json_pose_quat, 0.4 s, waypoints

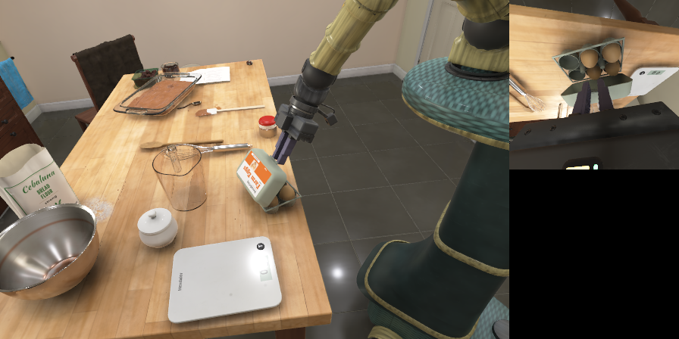R 364 399 997, 20 45 -87, -91 42 1, 14. Camera -27 890 1461, 55 -56 -62, -76 -65 -9
{"arm": {"position": [0.364, 0.399, 0.997], "rotation": [0.214, -0.521, 0.814, 0.141], "gripper": 0.014}}

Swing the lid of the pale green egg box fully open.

{"arm": {"position": [0.388, 0.452, 1.022], "rotation": [0.142, -0.531, 0.830, 0.096]}}
